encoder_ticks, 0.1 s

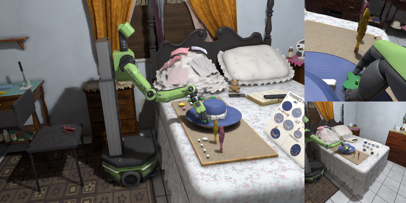R joints 35 44 64 -78 86, 564 -633 96, 36 -10 -93, -14 -99 5, 19, tips 15 22 124, 15 68 125, 6 44 68, -10 41 61. Torso joints 534. Base. Camera 139 -2205 872, 5 93 -36, 99 -8 -7
2444,2547,2779,1161,3026,19,15,22,124,15,68,125,6,44,68,-10,41,61,534,0,0,2048

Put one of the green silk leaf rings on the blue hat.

2444,2547,2779,1160,3026,18,15,22,124,15,68,125,6,44,69,-10,41,61,534,0,0,2048
